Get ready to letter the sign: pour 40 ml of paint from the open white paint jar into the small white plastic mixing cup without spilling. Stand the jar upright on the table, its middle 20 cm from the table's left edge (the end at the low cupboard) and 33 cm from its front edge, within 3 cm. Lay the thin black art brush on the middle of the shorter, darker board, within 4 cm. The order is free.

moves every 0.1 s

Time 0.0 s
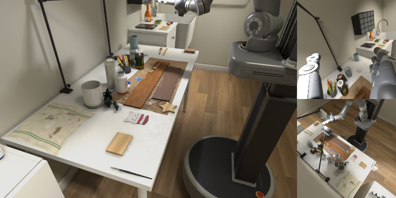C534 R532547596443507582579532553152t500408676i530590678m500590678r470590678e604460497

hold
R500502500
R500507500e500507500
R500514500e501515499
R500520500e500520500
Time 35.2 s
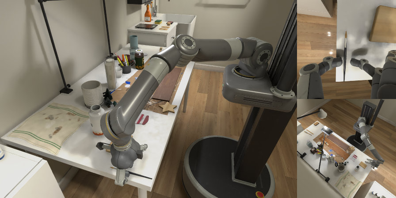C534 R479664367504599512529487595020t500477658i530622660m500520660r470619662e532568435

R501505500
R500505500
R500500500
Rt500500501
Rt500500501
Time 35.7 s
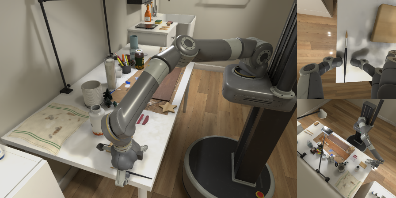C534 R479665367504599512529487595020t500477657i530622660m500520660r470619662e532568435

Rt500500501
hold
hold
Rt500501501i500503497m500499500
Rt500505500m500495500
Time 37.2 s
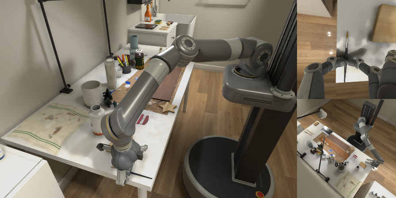C534 R479665367504599512529487595001t500486658i530621661m500509661r470619662e532568435

Ri500496503r500497502
R500497500t500503498i500494504m500494497r500494505
R500493500i500494504r500496503
R500489500i500492505r500498501
R500487501i500492505
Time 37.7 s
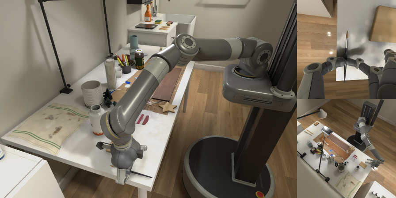C534 R479662367504599512529487595000t500485658i530612667m500509660r470612667e532567435

R500487501i500492505r500497502
R500486500i500492505r500495503
R500491500
R500497500
Ri500498501r500496502
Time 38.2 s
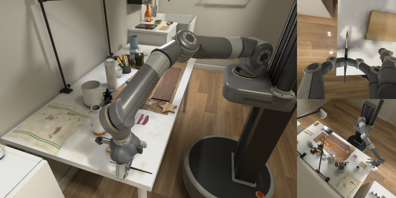C534 R479657367504599512529487595000t500485658i530601673m500509660r470606671e532564436

hold
Rr500496502
R501497503500502500500r500496502
R502493507500503500500
R505489517500506500500
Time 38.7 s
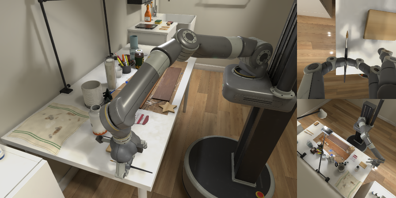C534 R479655368504599512531487594000t500485658i530600674m500509660r470601673e532562438

R508487527500509500500
R511490538500511499500
R514495546500512499500
R515498549500512499500
R516499550500512499500
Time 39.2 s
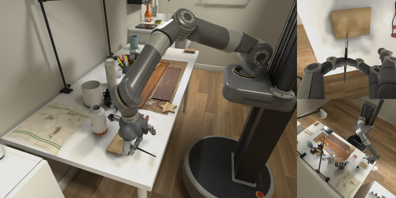C534 R485651389506599511550488586000t500485658i530600674m500509660r470600674e532547459

R516500550501512499500e507479542
R516500551501512499500
R516500551500512498500
R515499550500512498500
R515499550501512499500
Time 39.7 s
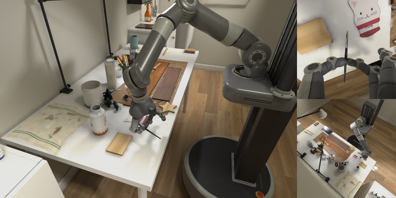C534 R494651417509599509568487572000t500485658i530600674m500509660r470600674e538534481

R516500550501512499500
R516500550500512499500e518486534
R515500550500512499500e520487533
R515500550501512499500e521487529
R515500549501512499500
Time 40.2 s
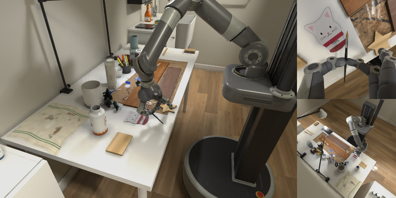C534 R503651445512599507583486554000t500485658i530600674m500509660r470600674e550525499

R515500550500512499500
R515500551500512499500
R516500550501511499500
R516500549501511499500
R515500549500512500500
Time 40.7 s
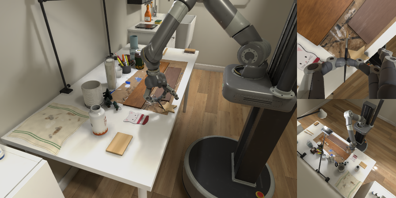C534 R512652473514599505593485533000t500485658i530600674m500509660r470600674e564518513

R515500550500512499500e526495523
R515500550501512499500e525496522
R516500550501512499500e525495518
R516500550500512499500
R515500550500512500500
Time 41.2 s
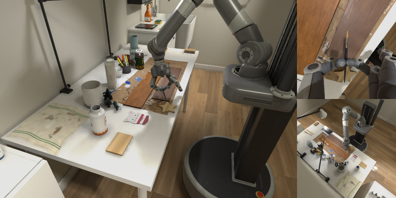C534 R521652501515599501598485510000t500485658i530600674m500509660r470600674e578516524

R515500550501511500500
R516500550501511499500
R515500549501512499500
R515501549501512500500
R515500548500512500500
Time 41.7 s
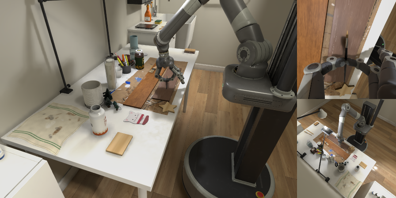C534 R529652529515599498598484488000t500485658i530600674m500509660r470600674e590515531

R515500547500511500500e519506516
R512503540501509500500
R510508531501507500500
R506514518501505500500
R503518509500503500500
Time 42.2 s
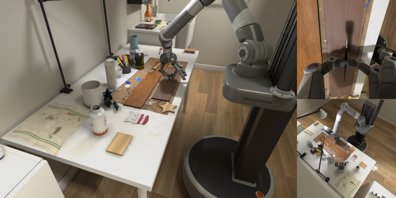C534 R535655549515599496595484472000t500485658i530600674m500509660r470600674e596520538

R501518503
R500515501
R500509499
hold
hold
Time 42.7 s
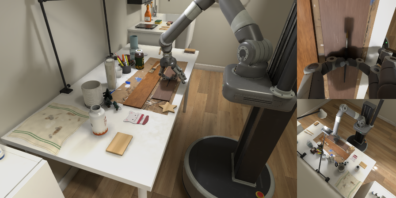C534 R536662550515599495594484471000t500485658i530600674m500509660r470600674e594524541

Rt500503499m500495497
Rt500501500m500498499
Rt500499500m500501500
Rt500498500m500502500
Rt500497500m500503500
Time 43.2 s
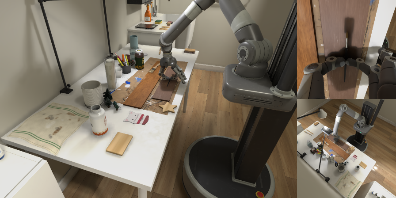C534 R536662550515599495594484471002t500485658i530600674m500510660r470600674e594523541

Rt500492500i500508495m500510500r500508496
Ri500516490m500510500r500515491
Rt500495500i500516489r500516489
Ri500514490r500513490
Rt500499500i500510492r500510492
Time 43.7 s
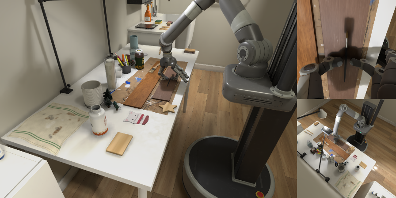C534 R536662550515599495594484471020t500478658i530618663m500520660r470617663e594523541

hold
R500497500r500504497
R499492500t500499500i500502498m500501500r500502498
R500484500t500491501m500510500
R500478500t500485503m500518505
